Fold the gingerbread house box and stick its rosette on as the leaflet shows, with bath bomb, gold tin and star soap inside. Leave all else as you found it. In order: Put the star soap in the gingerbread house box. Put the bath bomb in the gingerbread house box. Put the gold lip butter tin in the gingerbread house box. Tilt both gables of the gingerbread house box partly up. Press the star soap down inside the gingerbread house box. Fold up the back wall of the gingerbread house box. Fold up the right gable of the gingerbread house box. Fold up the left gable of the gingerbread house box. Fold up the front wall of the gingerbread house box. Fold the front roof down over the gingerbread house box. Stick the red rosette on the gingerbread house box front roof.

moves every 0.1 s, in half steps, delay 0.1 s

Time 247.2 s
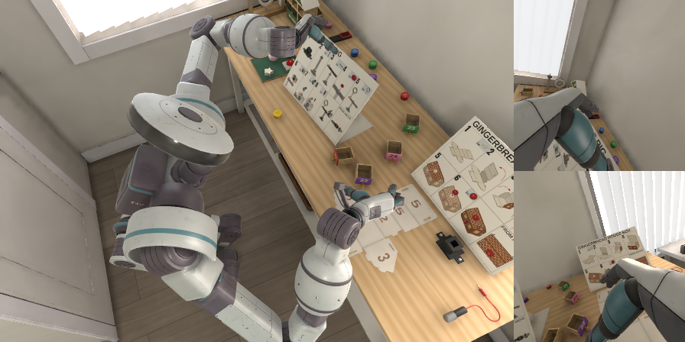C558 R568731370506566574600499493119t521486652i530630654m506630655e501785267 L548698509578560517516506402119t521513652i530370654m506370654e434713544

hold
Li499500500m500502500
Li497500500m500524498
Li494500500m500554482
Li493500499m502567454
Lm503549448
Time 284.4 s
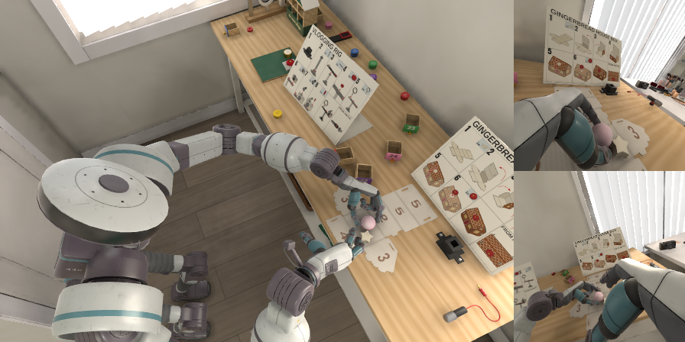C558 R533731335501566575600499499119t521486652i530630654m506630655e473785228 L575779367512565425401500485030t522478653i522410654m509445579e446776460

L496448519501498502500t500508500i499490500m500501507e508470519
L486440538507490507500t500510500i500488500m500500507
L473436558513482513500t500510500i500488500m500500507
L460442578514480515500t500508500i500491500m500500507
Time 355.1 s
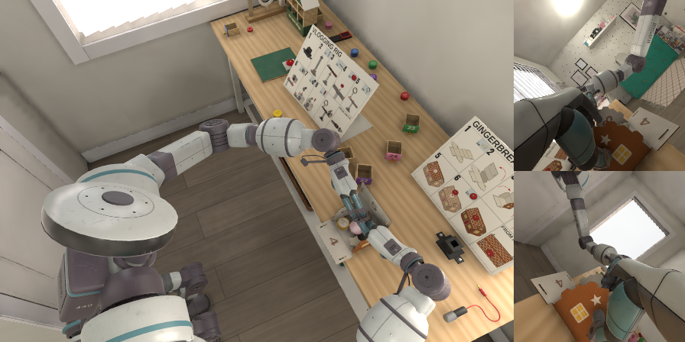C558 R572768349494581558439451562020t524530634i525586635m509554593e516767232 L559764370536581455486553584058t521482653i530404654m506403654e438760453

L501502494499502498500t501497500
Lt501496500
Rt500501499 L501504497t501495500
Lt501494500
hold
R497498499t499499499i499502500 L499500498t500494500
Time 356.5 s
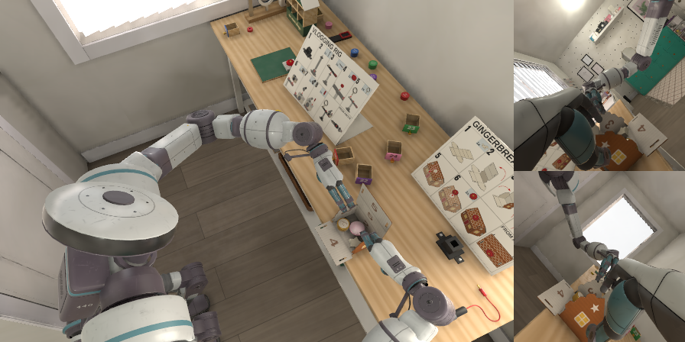C558 R570761334494580560451446568049t521510652i521606654m509554593e512766219 L548756374542581460475553581056t521480653i530404654m506403654e425756462

R530494433503524519500t502489500i500512500e473496448 L462482467496464501500
R536498441502524518500t502487500i500513500 L466486463494466502500
R534498454500522519500t499489500i500510499 L471488459494468502500
R534498464499520517500t498492500i500505500 L474492457494468502500
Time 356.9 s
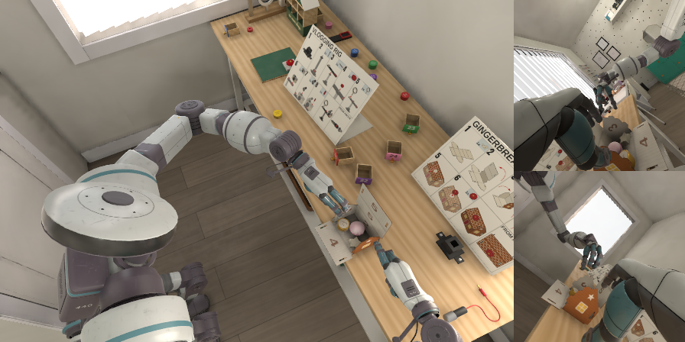C558 R577759320494578562471439574071t524496653i521622654m509554593e506765207 L540753368550581470454555570056t522480653i530404654m506404654e415749468

R537500476499520517500i500502500 L479500457494466502500e501568468
R540500488499522517500 L482504454491464501500
R540504503498522518500 L487512454491462501500
R539504515498522518500 L490518456491462501500
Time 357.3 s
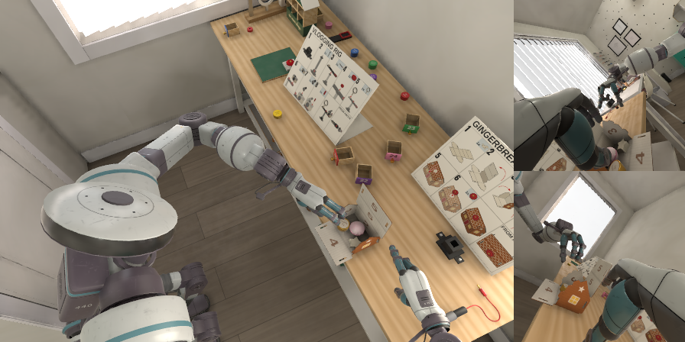C558 R584759316493578562491437577079t521491653i521625654m509554593e505764204 L536753359556580479438557553056t522480653i530404654m506404654e415761463

R539506530499522520500 L496524457492462503500
R537506543499520520500e519494521 L497530459492462503500
R533506555499520520500 L501534461493460500500
R530508564498520518500 L500540464493460500500
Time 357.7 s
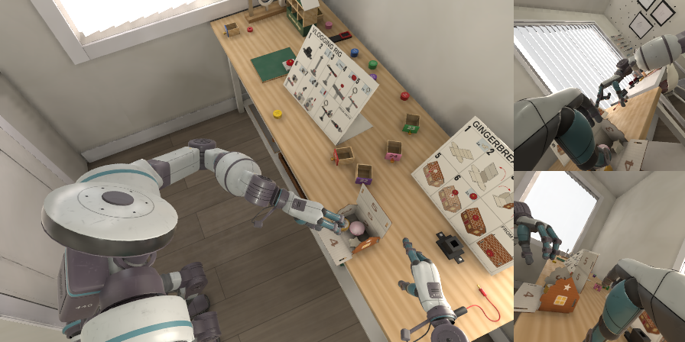C558 R591760322490578562510438578078t521491653i521625654m509554593e508763208 L535757351559580487427559534056t522480653i530404654m506404654e420781447

R525508575499518520500 L503542467491462501500e509582396
R523510578497516521500 L505544471491462501500e503572398
R518510582497516521500 L507546474493462500500e500568397
R513508582499516520500 L505546475493462500500e496562395
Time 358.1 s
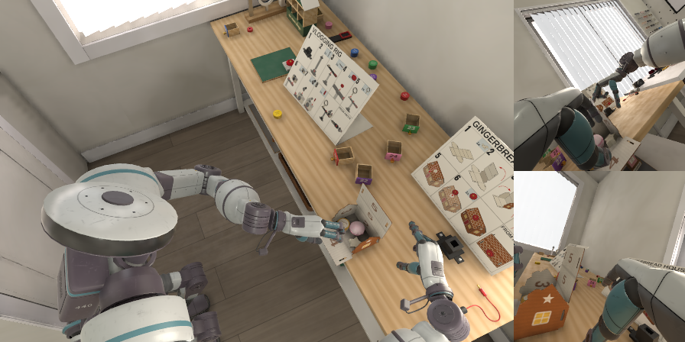C558 R597762338485577562531444577078t521491653i521625654m509554593e513763217 L536765345561579499421561504056t522480653i530404654m506404654e422799425

R509508580500516522500 L505546478493462500500e494556399
R504506576500514522500 L505540482492462498500e494546403
R497506562499512520500 L504534488493466500500
R493504545500510514500 L502524492496474501500
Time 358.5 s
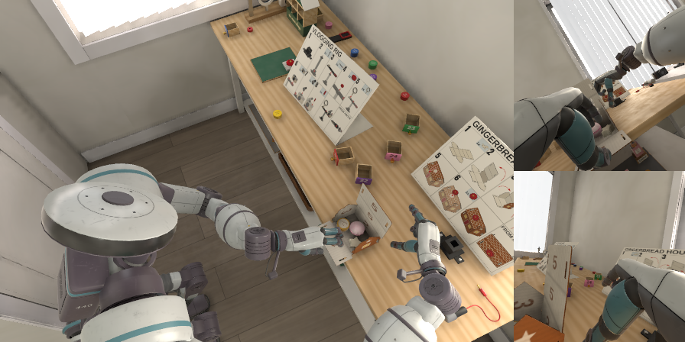C558 R598764354478574563547451574078t521491653i521625654m509554593e517762226 L537773341561579510424561479056t522480653i530404654m506404654e421811405

R496502524501506509500 L501514494498484501500
R497502509 L501508497500492500500
hold
R500500500500502500500 L500502500
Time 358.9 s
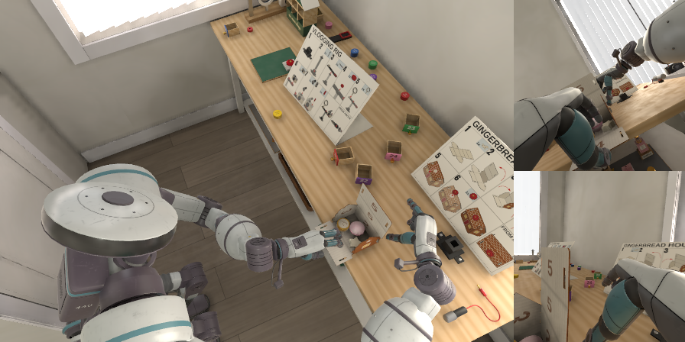C558 R598764359476573564552454572078t521491653i521625654m509554593e519762229 L537776341560579514427561470056t522480653i530404654m506404654e420814396

hold
hold
R497500502 L500502500
R492504510 L499514498504504499500t500496500i500503500m500503500
R488506518 L498526497508508497500t500495500i500505500m500505500
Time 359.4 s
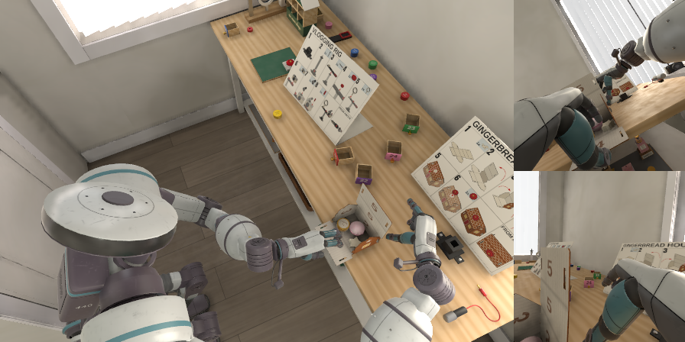C558 R598764359477573564553454571078t521491653i521625654m509554593e518762229 L537776341560579515427561470056t522480653i530404654m506404654e420814396

R484506523 L498532497509510496500
R482504524 L498532497509510496500t500496500i500504500m500504500e475496535
R484504520 L502528499508510497500t500497500i500504500m500504500e483494533
R484504515501498497500 L508520502503508498500t500497500i500504500m500504500e490494525
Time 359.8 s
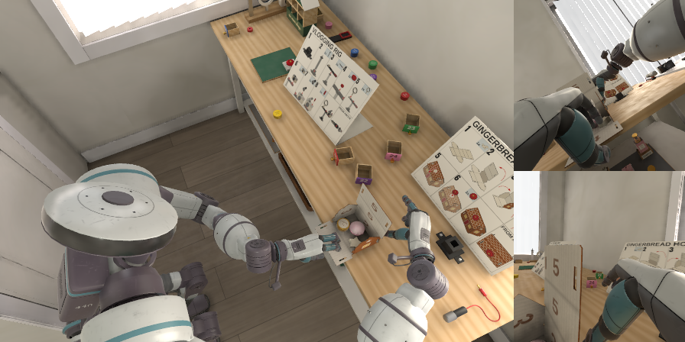C558 R594765363477573564553454571078t521491653i521625654m509554593e518763230 L537782340562577516426564479046t522476653i530409654m506409654e416814401

R483506511 L516512506t500497500i500504500m500504500e500494514
R483504506500500500500 L520504509t500496500i500504500m500504500e510494508
R485502503 L520500509499500503500i500504500m500504500
R489502502 L516498506499500506500t499496500i500504500m500504500
